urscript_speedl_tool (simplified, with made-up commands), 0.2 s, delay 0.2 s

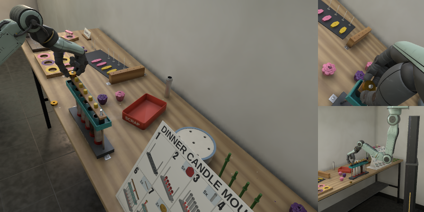R -296 483 789, 0 100 0, 71 0 71, 19, tips 21 37 148, 31 74 149, 8 75 148, -13 51 68. Base. Camera 689, 7 61 79, 99 -11 0

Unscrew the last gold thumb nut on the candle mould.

speedl(in_tool([-0.002, -0.004, -0.001, 0.00, 0.00, -0.02]), a=5)
rq_move(206)
set_thumb([0.000, -0.007, -0.002])
set_index([0.001, 0.006, 0.001])
set_middle([0.000, 0.006, -0.004])
set_ring([0.000, 0.000, 0.000])
set_base([0.000, 0.000, 0.00])
